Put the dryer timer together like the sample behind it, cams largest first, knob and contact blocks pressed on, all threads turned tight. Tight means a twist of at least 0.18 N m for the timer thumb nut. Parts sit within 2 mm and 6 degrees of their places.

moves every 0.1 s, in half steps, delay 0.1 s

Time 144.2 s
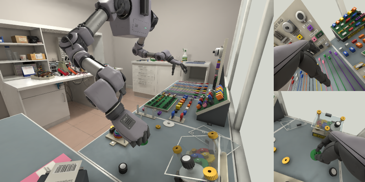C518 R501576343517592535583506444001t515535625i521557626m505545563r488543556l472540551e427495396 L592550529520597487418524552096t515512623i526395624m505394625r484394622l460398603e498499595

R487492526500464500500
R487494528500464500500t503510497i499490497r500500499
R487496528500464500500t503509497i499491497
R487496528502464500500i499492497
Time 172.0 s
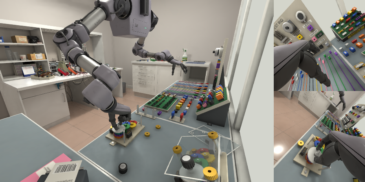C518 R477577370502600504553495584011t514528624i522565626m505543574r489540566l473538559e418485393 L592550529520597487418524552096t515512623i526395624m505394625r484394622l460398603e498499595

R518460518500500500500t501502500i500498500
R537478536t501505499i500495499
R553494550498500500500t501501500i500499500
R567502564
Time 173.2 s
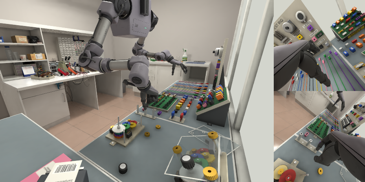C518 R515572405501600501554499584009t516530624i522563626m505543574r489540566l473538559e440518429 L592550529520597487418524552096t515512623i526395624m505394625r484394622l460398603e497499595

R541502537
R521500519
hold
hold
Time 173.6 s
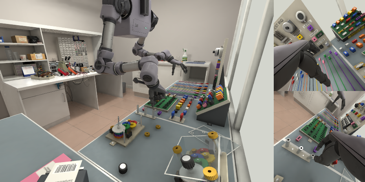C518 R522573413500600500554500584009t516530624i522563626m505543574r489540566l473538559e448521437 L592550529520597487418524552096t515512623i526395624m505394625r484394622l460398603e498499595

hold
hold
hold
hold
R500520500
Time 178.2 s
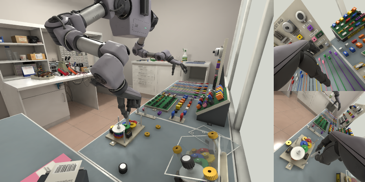C518 R486562360502600499554500584002t514534624i521556626m505545563r488543556l472540551e422480387 L592550528520597487418524552096t515512623i526395624m505394625r484394622l460398603e498499595

R490516487
R498512496
hold
hold
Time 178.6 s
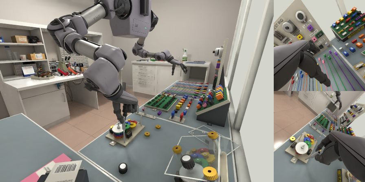C518 R484565358502600499553500585002t514534624i521556626m505545563r488543556l472540551e423482388 L592550529520597487418524552096t515512623i526395624m505394625r484394622l460398603e498499595

hold
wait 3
R500502500
R500504502502500500500
R500506502504500499500
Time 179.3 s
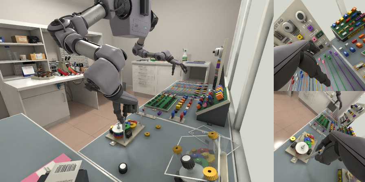C518 R484565358501600499553500585002t514534624i521556626m505545563r488543556l472540551e423483388 L592550529520597487418524552096t515512623i526395624m505394625r484394622l460398603e498499595

R500506500
R502508498
R500510500
R500510500
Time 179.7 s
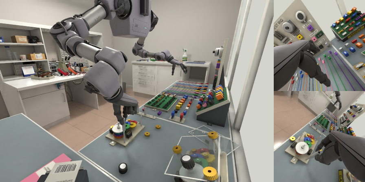C518 R484567358502600500553499585002t514534624i521556626m505545563r488543556l472540551e424485389 L592550529520597487418524552096t515512623i526395624m505394625r484394622l460398603e498499595

R500506500
Rt503510497
hold
hold
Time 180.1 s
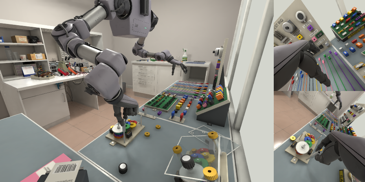C518 R484568358502600500553499585002t514534624i521556626m505545563r488543556l472540551e425486389 L592550529520597487418524552096t515512623i526395624m505394625r484394622l460398603e498499595

R500512500
R500526500
R500536500
R500538500
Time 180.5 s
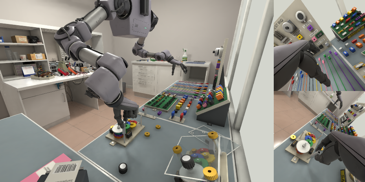C518 R484572358502600501553499585002t515534624i521556626m505545563r488543556l472540551e428491391 L592550529520597487418524552096t515512623i526395624m505394625r484394622l460398603e498499595

R500538500
R500538500
R500534500
R500528500t502508498i499493498
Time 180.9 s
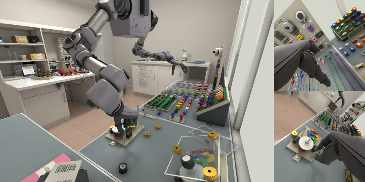C518 R484580358502600501553499585002t515534624i521556626m505545563r488543556l472540551e433497394 L592550529520597487418524552096t515512623i526395624m505394625r484394622l460398603e498499595

R500516500t501503499i500498499
Rt500499500i500501500
hold
Rt500499500i500501500
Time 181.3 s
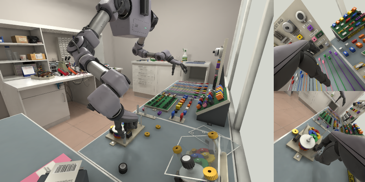C518 R484582358502600500553499585004t514533624i521558626m505545563r488543556l472540551e435498395 L592550529520597487418524552096t515512623i526395624m505394625r484394622l460398603e498499595

Rt500499500
Rt500497500i500503500
Rt501494500i501507500m500499503r500499503l500499502
Rm500498507r500498506l501498505
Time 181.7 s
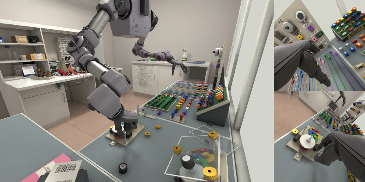C518 R484582358502600500553499585007t514531624i522560626m505545563r488543556l472540551e435498395 L592550529520597487418524552096t515512623i526395624m505394625r484394622l460398603e498499595

Rt500498500m500498507r500497507l501497506
Rm500499507r500499506l500499505
Rt500501500m500500505r500500504l500500504
hold
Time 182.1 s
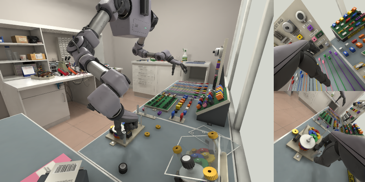C518 R484582358502600500553499585012t515527624i522565626m505543572r489540564l473538558e435498395 L592550529520597487418524552096t515512623i526395624m505394625r484394622l460398603e498499595

hold
R500474500r500500501
R500448502
R503446510m500500501
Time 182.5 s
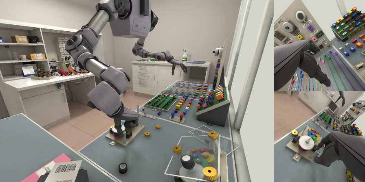C518 R484579358502600500553499585012t515528624i522565626m505543574r489540566l473538559e433497394 L592550529520597487418524552096t515512623i526395624m505394625r484394622l460398603e498499595

R512458527t500501500i500498500
R523478555t500503499i499496499
R532494578t500507499i499492498m500500498r500500498l500500499
R538502594t501500500i500499500m500501500r500499500l500500501
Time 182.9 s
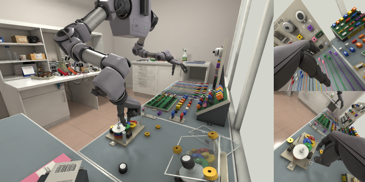C518 R489571369501600500553499585007t515530624i522561625m505543574r489540566l473538559e423490395 L592550528520597487418524552096t515512623i526395624m505394625r484394622l460398603e498499595

R541502600500500500500t501503499i500497499m500500499l500500499
R541502600t500498501i500504501m500500501r500500501l500500501
R543504601
R543504601500502502500
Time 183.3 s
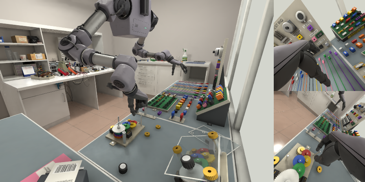C518 R498572390501600500553500585007t515531624i522562625m505543574r489540566l473538559e421500407 L592550529520597487418524552096t515512623i526395624m505394625r484394622l460398603e498499595

R543504601
R541502600
R541502596
R532502576
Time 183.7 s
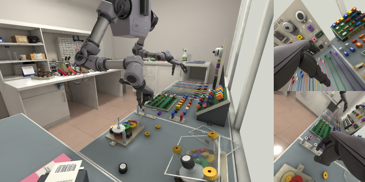C518 R506572410500600499554500584008t515530625i522563626m505543574r489540566l473538560e426511425 L592550529520597487418524552096t515512623i526395624m505394625r484394622l460398603e497499595

R526502557
R514500528
hold
hold
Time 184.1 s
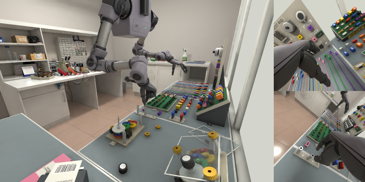C518 R511573420500600499554500584008t515530625i522563626m505543574r489540566l473538560e434518442 L592550529520597487418524552096t515512623i526395624m505394625r484394622l460398603e498499595

hold
hold
hold
hold
R498520502
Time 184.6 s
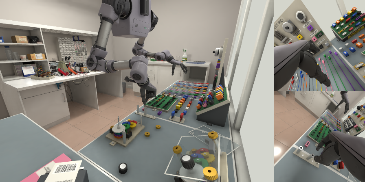C518 R510573420500600500554500584008t515530625i522563626m505543574r489540566l473538560e434518442 L592550529520597487418524552096t515512623i526395624m505394625r484394622l460398603e498499595

R498538502
R501540504
R500534500
R500528500
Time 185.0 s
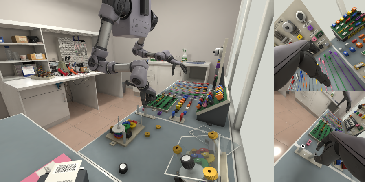C518 R510579420500600500554500584008t515530625i522563626m505543574r489540566l473538560e436518444 L592550529520597487418524552096t515512623i526395624m505394625r484394622l460398603e498499595

R500524500
R500514502
hold
hold
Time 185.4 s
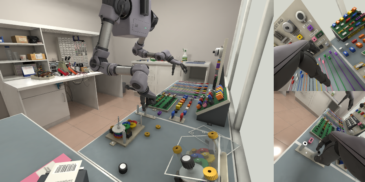C518 R510584420500600500554500584008t515530625i522563626m505543574r489540566l473538560e438519445 L592550529520597487418524552096t515512623i526395624m505394625r484394622l460398603e498499595

Rt500503500i500498500
Rt500506500i500495500
hold
Rt500505500i500495500
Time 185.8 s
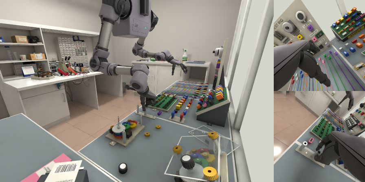C518 R510584420500600500554500584003t515534625i522560626m505543574r489540566l473538560e438519445 L592550529520597487418524552096t515512623i526395624m505394625r484394622l460398603e498499595

Rt500501499i500498499
Rt501505498i500494498m500500499r500500499l500500499
Rt501510496i499491496m500500497r500500497l500500497
Ri499491497
Rm500500497r500500497
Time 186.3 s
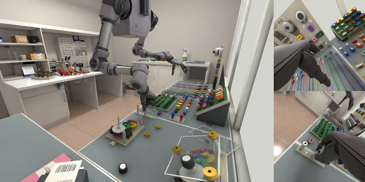C518 R510584420500600500554500584001t515535624i521559625m505543573r489540565l473538559e438519445 L592550529520597487418524552096t515512623i526395624m505394625r484394622l460398603e498499595

Rm500500497r500500497l500500498
Rt502508498i499491497m500500497l500500498
Rm500500497r500500497l500500498
Rm500500497r500501497l500500498
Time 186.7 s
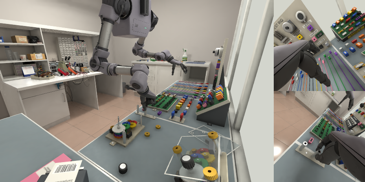C518 R510584420500600500554500584000t514536624i521558625m505543569r489540561l473538555e438519445 L592550529520597487418524552096t515512623i526395624m505394625r484394622l460398603e498499595

R500498498
R500484498m500500497r500501497l500501498
R499470494
R496464484502500500500
